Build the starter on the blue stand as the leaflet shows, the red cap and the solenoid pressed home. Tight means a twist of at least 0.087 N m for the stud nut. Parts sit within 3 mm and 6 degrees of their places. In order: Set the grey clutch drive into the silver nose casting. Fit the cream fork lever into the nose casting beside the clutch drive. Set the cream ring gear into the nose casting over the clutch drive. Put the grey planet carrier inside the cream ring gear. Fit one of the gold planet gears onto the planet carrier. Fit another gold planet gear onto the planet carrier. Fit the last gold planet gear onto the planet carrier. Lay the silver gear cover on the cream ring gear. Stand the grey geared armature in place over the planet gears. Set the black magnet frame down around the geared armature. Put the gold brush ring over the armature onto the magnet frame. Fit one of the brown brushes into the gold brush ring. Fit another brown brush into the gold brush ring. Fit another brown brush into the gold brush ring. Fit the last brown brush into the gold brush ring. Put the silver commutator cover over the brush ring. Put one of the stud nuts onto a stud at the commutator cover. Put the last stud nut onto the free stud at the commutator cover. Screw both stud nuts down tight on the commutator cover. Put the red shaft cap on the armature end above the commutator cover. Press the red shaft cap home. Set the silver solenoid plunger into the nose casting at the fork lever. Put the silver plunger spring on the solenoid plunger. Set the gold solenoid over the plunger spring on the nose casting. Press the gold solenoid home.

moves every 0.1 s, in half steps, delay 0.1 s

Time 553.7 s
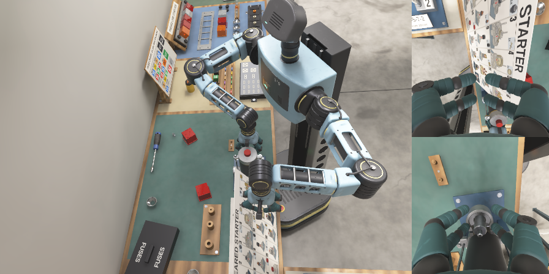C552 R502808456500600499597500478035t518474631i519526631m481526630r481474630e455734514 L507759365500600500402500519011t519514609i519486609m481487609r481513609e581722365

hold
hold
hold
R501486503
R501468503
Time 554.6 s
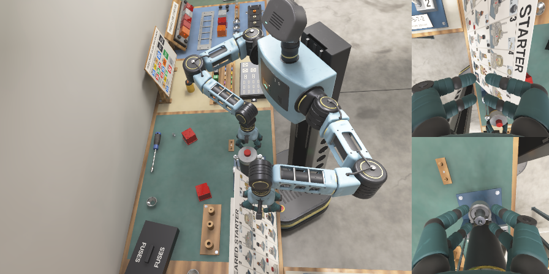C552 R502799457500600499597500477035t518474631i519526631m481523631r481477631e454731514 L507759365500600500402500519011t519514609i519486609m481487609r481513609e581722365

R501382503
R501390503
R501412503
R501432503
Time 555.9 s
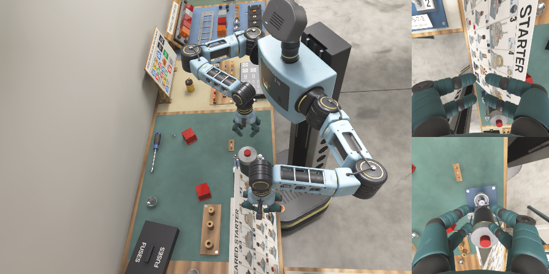C552 R500774458499600499598501481028t518478630i519522631m481521631r481480631e453719519 L507759365500600500402500519011t519514609i519486609m481487609r481513609e581722365

R385530564502456501500t500498501i500504501m500506501r500493501
R377540567502452501500
R373546569502452501500m500510503r500490503
R373548569502452501500
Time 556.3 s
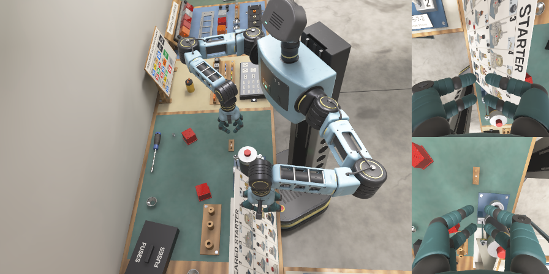C552 R483777466500600499600500502020t518481630i519517630m481517629r481483630e450722536 L506759365500600500402500519011t519514609i519486609m481487609r481513609e581722365

R372548571501452503500
R374548572501450503500
R372548571501450503500
R372550571501450503500
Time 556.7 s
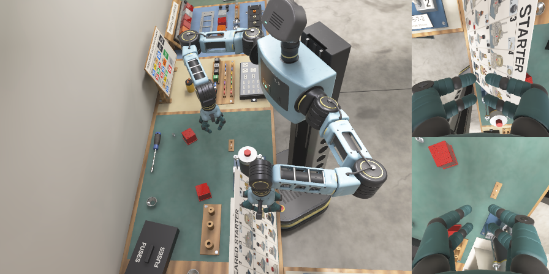C552 R460785478500600499595500532026t518478631i519521631m481522631r481479631e451727556 L507759365500600500402500519011t519514609i519486609m481487609r481513609e581722365

R373550569501452503500
R372548568501452503500e516508547
R372548568501452503500e513504534
R372548568501450503500
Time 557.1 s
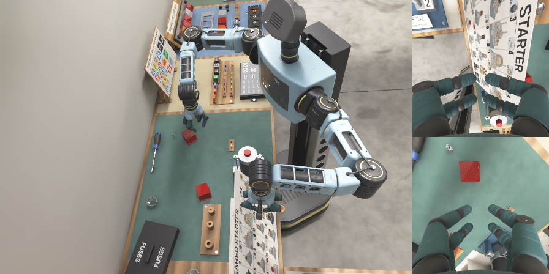C552 R443792487501600499585500553026t518478631i519521631m481522631r481479631e454729563 L506759365500600500402500519011t519514609i519486609m481487609r481513609e581722365

R372548568501450503500
R373548569499450502500
R373550569499452502500
R377556567499452502500
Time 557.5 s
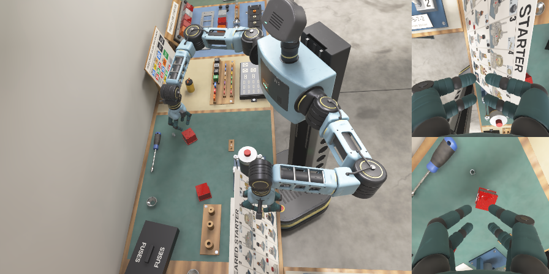C552 R422800498501600500568500574027t518478631i519521631m481522631r481479631e455731566 L506759365500600500402500519011t519514609i519486609m481487609r481513609e581722365

R394568557501454503500
R418580544501458503500
R449580529501472503500
R473570516500484504500
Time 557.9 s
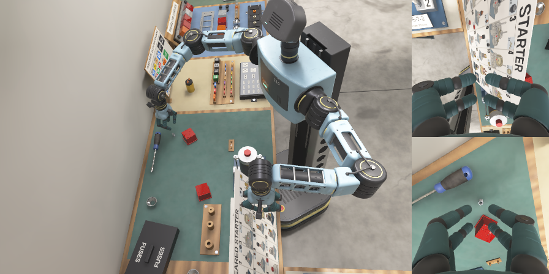C552 R405810507501600500547500588027t518478631i519521631m481522631r481479631e454735563 L506759365500600500402500519011t519514609i519486609m481487609r481513609e581722365

R490548507
hold
R500508500
hold
